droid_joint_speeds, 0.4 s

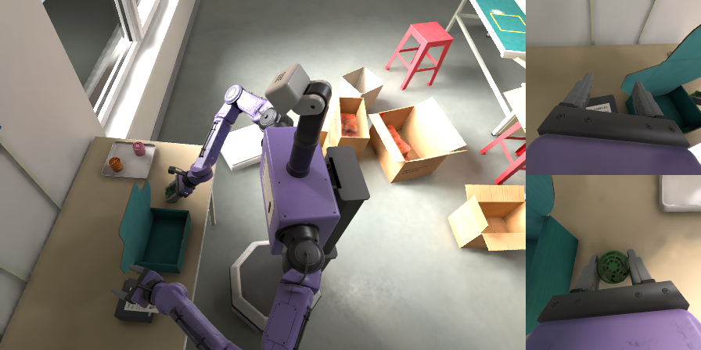R joints 46 64 93 121 -12 64 66, 491 -222 837, 71 4 -71, 6 -100 0, 49. L joints 92 68 67 118 13 24 64, 585 184 1012, 77 -46 -45, -51 -86 0, 71. Torso joints 806. Base. Camera 274 530 2061, -13 -55 -82, -99 12 7

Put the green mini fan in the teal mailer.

[0.35, 0.15, 0.08, 0.37, 0.35, 0.34, -0.32, 0.52, 0.00, 0.00, 0.00, 0.00, 0.00, 0.00, 0.00, 0.25, 0.000, 0.000, 0.000, 0.000]
